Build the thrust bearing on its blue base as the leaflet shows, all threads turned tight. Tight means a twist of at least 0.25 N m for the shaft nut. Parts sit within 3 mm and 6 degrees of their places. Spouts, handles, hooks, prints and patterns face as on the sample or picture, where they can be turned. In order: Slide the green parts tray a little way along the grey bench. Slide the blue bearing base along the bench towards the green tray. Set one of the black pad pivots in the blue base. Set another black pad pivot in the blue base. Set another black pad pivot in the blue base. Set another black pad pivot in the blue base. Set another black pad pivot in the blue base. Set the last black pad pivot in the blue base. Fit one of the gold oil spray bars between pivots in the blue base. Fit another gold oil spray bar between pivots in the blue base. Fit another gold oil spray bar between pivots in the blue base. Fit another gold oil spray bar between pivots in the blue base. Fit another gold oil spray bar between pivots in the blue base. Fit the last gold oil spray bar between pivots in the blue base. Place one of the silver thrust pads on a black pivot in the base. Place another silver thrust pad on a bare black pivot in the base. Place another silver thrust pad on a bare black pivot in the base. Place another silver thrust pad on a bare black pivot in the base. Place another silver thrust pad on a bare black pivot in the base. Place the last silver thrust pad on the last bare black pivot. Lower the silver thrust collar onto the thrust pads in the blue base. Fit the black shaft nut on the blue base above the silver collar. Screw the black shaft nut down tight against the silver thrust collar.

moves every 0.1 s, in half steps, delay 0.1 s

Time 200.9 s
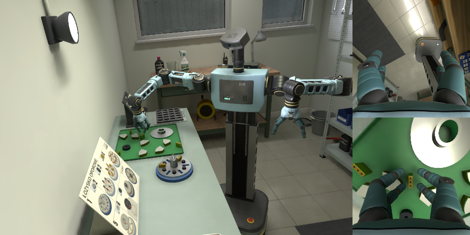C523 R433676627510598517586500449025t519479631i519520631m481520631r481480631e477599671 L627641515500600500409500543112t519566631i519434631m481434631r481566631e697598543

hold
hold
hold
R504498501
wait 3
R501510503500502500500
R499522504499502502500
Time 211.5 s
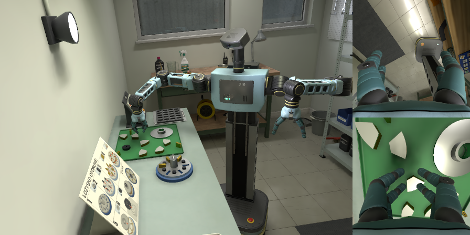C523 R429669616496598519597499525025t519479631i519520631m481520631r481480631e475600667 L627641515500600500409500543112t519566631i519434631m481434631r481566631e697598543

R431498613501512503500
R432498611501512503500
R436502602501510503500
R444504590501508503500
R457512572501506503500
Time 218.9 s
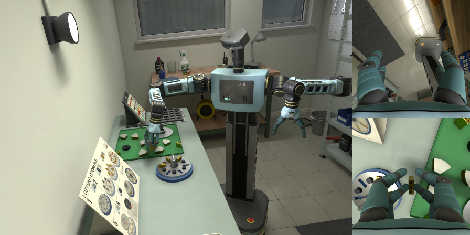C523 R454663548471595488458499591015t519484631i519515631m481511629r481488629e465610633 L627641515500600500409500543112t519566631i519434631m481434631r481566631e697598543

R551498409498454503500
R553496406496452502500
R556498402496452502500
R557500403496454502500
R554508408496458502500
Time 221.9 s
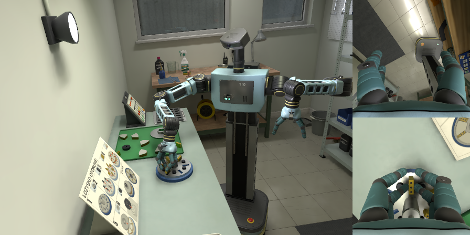C523 R475675511481593468412499548015t519484631i519515631m481511629r481488629e472618604 L627641515500600500409500543112t519566631i519434631m481434631r481566631e697598543

R501506506505502496500
R499506502512502494500
R497508498518500491500
R496510495520500489500
R496510495516500491500
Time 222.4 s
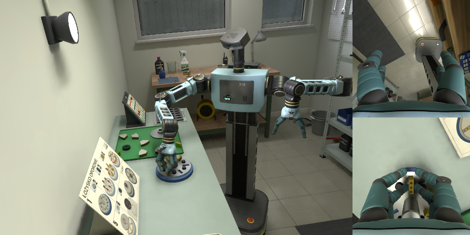C523 R475677511485596475413499549015t519484631i519515631m481511629r481488629e473619601 L627641515500600500409500542112t519566631i519434631m481434631r481566631e697598543

R497508498
R498506499
hold
R501502503
hold
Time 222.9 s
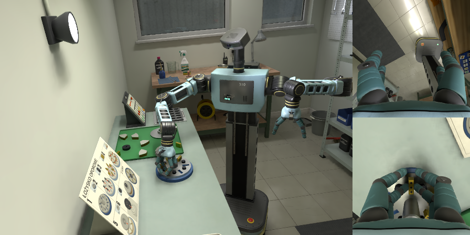C523 R475679510488597480413499549015t519484631i519515631m481511629r481488629e476619597 L627641515500600500409500543112t519566631i519434631m481434631r481566631e697598543

hold
hold
Rm500493497r500507497
R501498503m500499500r500499500
R501490503t500498500i500502500m500502500r500498500
R498480503t500495500i500505500m500504500r500496500
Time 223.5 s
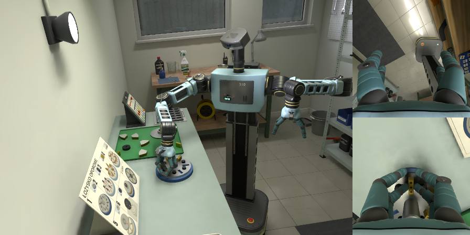C523 R475679510488597480413499549015t519484631i519515631m481512630r481487630e476619597 L627641515500600500409500543112t519566631i519434631m481434631r481566631e697598543

R497462505500498500500m500504500
R489450512
R466452528m500503501
R440462548500498500500m500503501r500498501
R416478565497496501500m500503501r500497501
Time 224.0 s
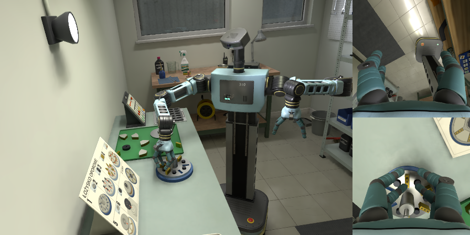C523 R472671512488597480412499548024t519479631i519520631m481516630r481484630e474617599 L627641515500600500409500543112t519566631i519434631m481434631r481566631e697598543

R400488577497494501500m500503501
R391494583496494502500
R390494584497494501500r500498501
R391496587496494502500
R392496586496494502500m500501500
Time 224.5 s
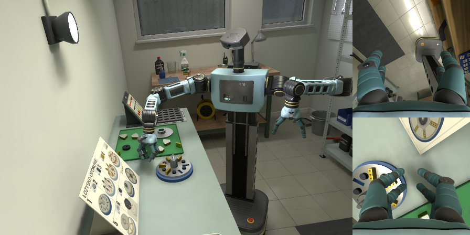C523 R450669529488597477410500544025t519479631i519520631m481519631r481481631e467614616 L627641515500600500409500543112t519566631i519434631m481434631r481566631e697598543

R392496586496494502500
R390498584496494502500
R392498586
R392496586496494502500
R393496584
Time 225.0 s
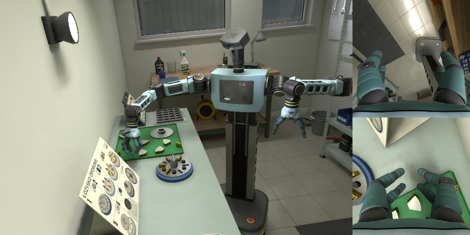C523 R426668547488596473408500540025t519479631i519520631m481520631r481480631e465612630 L627641515500600500409500543112t519566631i519434631m481434631r481566631e697598543

R394496582496494502500
R403500576
R414506567498496503500
R432512555499496502500
R449518542
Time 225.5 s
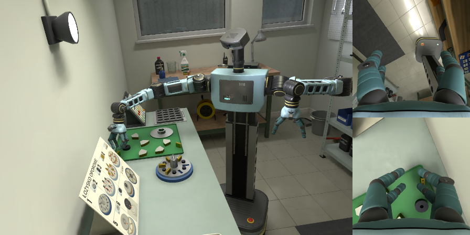C523 R404669563489595470407500537025t519479631i519520631m481520631r481480631e465612633 L627641515500600500409500543112t519566631i519434631m481434631r481566631e697598543

R469524527
R485526514
R495520507
R501514503499500502500
hold
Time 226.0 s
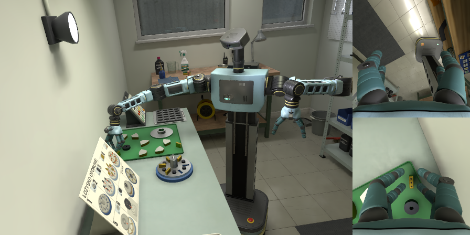C523 R398674568489595470407500536025t519479631i519520631m481520631r481480631e465614630 L627641515500600500409500543112t519566631i519434631m481434631r481566631e697598543

R503504499
hold
hold
hold
hold
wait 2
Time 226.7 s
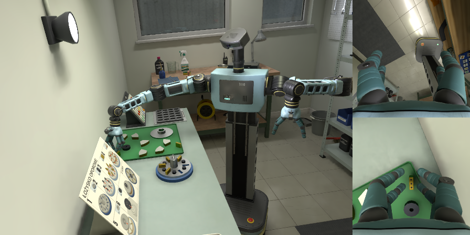C523 R398675568489595470407500536025t519479631i519520631m481520631r481480631e465614630 L627641515500600500409500543112t519566631i519434631m481434631r481566631e697598543

R504498501
hold
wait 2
R503510502500496500500
R504522505501494503500
R505532503
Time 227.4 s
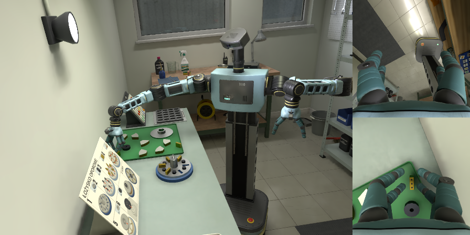C523 R399676568489595470406500535025t519479631i519520631m481520631r481480631e465614630 L627641515500600500409500543112t519566631i519434631m481434631r481566631e697598543

R503532502499496502500
R502526501
R502518501
hold
hold
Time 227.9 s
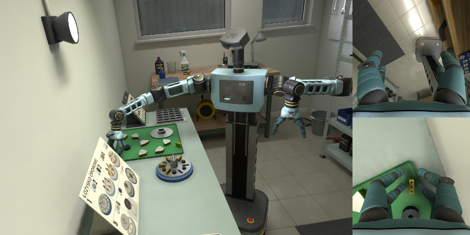C523 R399682568489595469405500532025t519479631i519520631m481520631r481480631e466616629 L627641515500600500409500543112t519566631i519434631m481434631r481566631e697598543

hold
R502498501
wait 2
Rt500505500i500495500m500492500r500508500
Rm500486495r500514495
Rm500486495r500514495
Rm500486494r500514494
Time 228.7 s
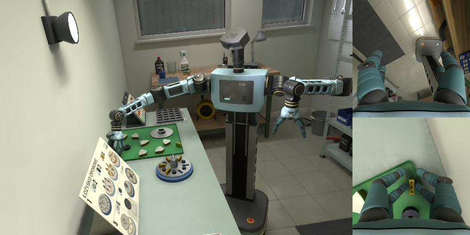C523 R399682568489594469405500532017t519483631i519517631m481513630r481487630e466617629 L627641515500600500409500543112t519566631i519434631m481434631r481566631e697598543

Rm500486494r500514494
hold
hold
Rm500487494
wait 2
R503492502
R503482502
R503466502
R504450501
R509430494500494500500
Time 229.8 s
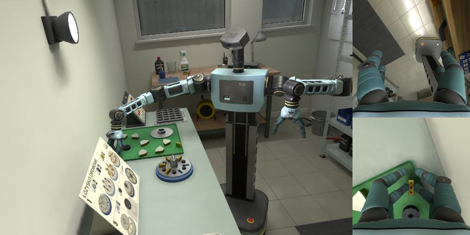C523 R399680568489594469405500532015t519484631i519515631m481511629r481488629e466616630 L627641515500600500409500543112t519566631i519434631m481434631r481566631e697598543

R516414484500490500500e497468505
R532404468497484501500
R550406449497480501500
R569430429496476499500
R582460413496474499500
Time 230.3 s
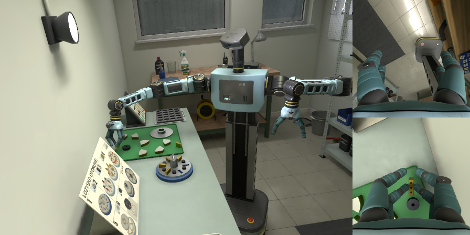C523 R403663563491594467403499525015t519484631i519515631m481511629r481488629e465610632 L627641515500600500409500543112t519566631i519434631m481434631r481566631e697598543

R592486406496474499500
R599494406496472499500
R603498411496472499500
R607498416494470498500
R611498421494470498500
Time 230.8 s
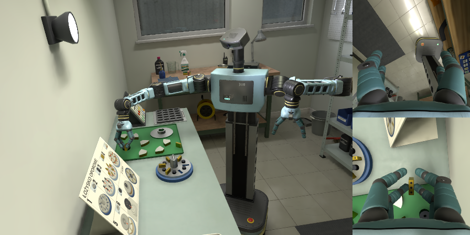C523 R422658543498593464400500505015t519484631i519515631m481511629r481488629e465610628 L627641515500600500409500543112t519566631i519434631m481434631r481566631e697598543

R616498425494470498500
R617498430494470498500
R619498434494470498500
R623498439495470497500
R624498445495470497500e507504461
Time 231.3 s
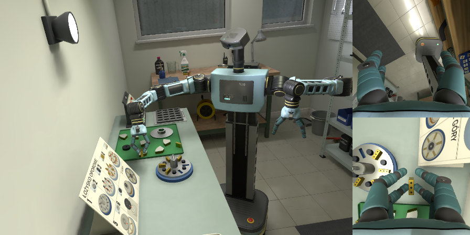C523 R447658526507592461402500483015t519484631i519515631m481511629r481488629e466612621 L627641515500600500409500543112t519566631i519434631m481434631r481566631e697598543

R627498450495472497500
R628498455495472497500
R631500462497474498500
R627504469497474498500
R612522476497478498500
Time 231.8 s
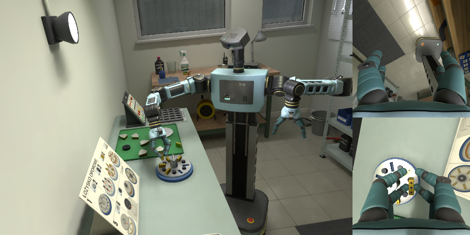C523 R475658515517590461407501462015t519484631i519515631m481511629r481488629e468614613 L627641515500600500409500543112t519566631i519434631m481434631r481566631e697598543

R590542482497480498500
R560556491497484498500
R535556495497488498500
R517548500
R508536503498496499500
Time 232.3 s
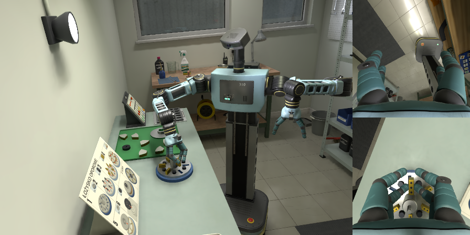C523 R493667511523589462414501449015t519484631i519515631m481511629r481488629e470618608 L627641515500600500409500543112t519566631i519434631m481434631r481566631e697598543

R503524502
R501514503
R501508503
R501504503
R501502503
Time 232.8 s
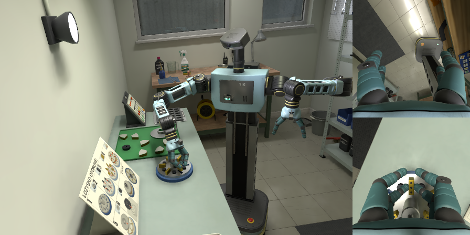C523 R494672511525589461415501448015t519484631i519515631m481511629r481488629e471620608 L627641515500600500409500543112t519566631i519434631m481434631r481566631e697598543

hold
hold
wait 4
R498498503
hold
hold
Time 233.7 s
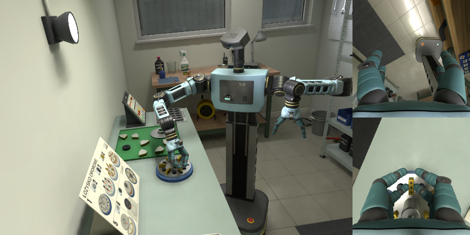C523 R494673511525589461415501448015t519484631i519515631m481511629r481488629e471621608 L627641515500600500409500543112t519566631i519434631m481434631r481566631e697598543

hold
R502504504497500498500
R502508504495500497500
R501512506495500497500
R499510504
R498508506500500500500
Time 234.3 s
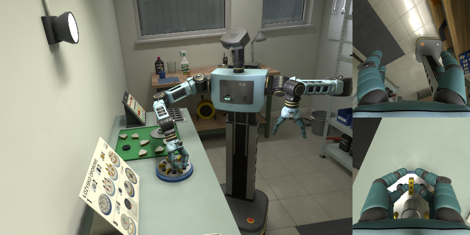C523 R494674511526588460415501448015t519484631i519515631m481511629r481488629e471621609 L627641515500600500409500543112t519566631i519434631m481434631r481566631e697598543

R499506504506500502500
R501506503513500506500
R504508498519500511500
R506510495518500513500
R505510493515500510500
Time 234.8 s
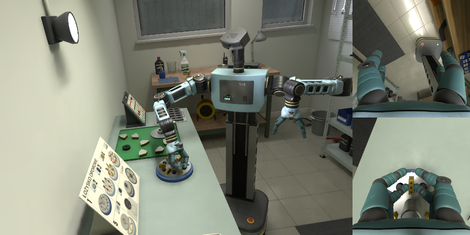C523 R494676511524591465415502448015t519484631i519515631m481511629r481488629e472621607 L627641515500600500409500542112t519566631i519434631m481434631r481566631e697598543

R504508498
R502506501
hold
hold
hold
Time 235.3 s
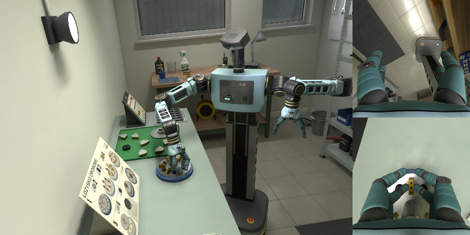C523 R495679510520594471415502448015t519484631i519515631m481511629r481488629e473621602 L627641515500600500409500543112t519566631i519434631m481434631r481566631e697598543

R499500502m500490496r500510496
R499498502m500497499r500503499
R499490502t500499500i500501500m500501500r500499500
R501480503t500496500i500504500m500503500r500497500
R501462506t500495500i500505500m500504500r500496500
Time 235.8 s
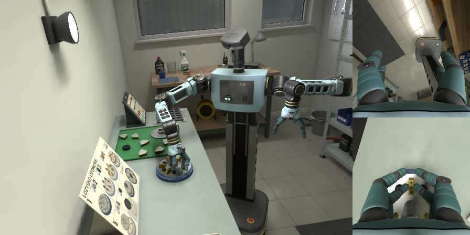C523 R494678510520594471415502448015t519484631i519515631m481512629r481487630e473621602 L627641515500600500409500542112t519566631i519434631m481434631r481566631e697598543

R500446510502498501500
R500432524502496501500m500503501r500497501
R501424544503492502500m500503501r500497501
R501432579505488503500m500503501r500497501
R502446606505484503500m500503501r500497501
